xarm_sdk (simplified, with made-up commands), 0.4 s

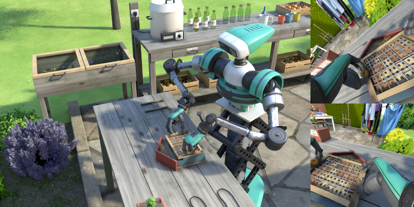R 425 -89 97, 22 46 -86, 95 -30 8, 51, tips 15 14 125, 24 80 125, 6 80 125, -10 40 66, -21 39 60. L 482 103 101, 0 -1 -100, -96 27 -1, 20, tips 17 -29 124, 24 -64 125, 6 -63 125, -10 -43 56, -22 -42 51. Base. Camera 1414 1174 1263, -48 -71 -52, -82 57 -4
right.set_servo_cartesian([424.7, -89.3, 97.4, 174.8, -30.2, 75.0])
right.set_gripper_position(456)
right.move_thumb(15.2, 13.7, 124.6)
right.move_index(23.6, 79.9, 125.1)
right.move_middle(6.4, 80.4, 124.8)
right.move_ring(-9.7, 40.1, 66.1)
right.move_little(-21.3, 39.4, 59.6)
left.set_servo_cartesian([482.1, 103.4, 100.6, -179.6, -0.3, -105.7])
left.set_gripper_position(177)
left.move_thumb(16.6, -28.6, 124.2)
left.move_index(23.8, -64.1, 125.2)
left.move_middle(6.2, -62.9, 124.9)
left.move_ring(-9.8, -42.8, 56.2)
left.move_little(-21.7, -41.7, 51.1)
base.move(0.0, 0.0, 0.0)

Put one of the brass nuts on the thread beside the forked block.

right.set_servo_cartesian([424.1, -91.0, 90.5, 174.4, -29.5, 75.3])
right.set_gripper_position(498)
right.move_thumb(2.5, 8.7, 123.5)
right.move_index(23.5, 79.6, 125.6)
right.move_middle(6.3, 80.4, 125.6)
right.move_ring(-9.8, 40.9, 65.8)
right.move_little(-21.0, 39.3, 60.2)
left.set_servo_cartesian([483.1, 104.2, 102.3, -179.7, -0.3, -132.0])
left.set_gripper_position(48)
left.move_thumb(14.6, -41.6, 120.3)
left.move_index(22.7, -57.0, 123.2)
left.move_middle(5.9, -55.6, 122.1)
left.move_ring(-9.9, -43.1, 56.1)
left.move_little(-21.1, -40.8, 51.8)
base.move(0.0, 0.1, 0.0)
